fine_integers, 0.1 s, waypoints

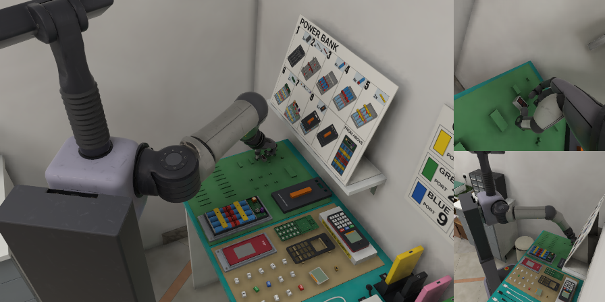R 577 -334 14, 0 0 -100, 66 -75 0, 13, tips 14 22 90, 14 58 91, 5 37 62, -8 34 55. Base. Camera -538 -363 1052, 73 11 -67, 15 -99 0
57674,-33382,1445,29384,11108,-9,1290,1444,2152,9014,1418,5752,9139,508,3652,6209,-801,3397,5517,0,0,0

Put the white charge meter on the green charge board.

58011,-33119,426,29391,10923,119,1311,1446,2132,9015,1425,5711,9180,508,3668,6209,-800,3379,5462,5,-2,12
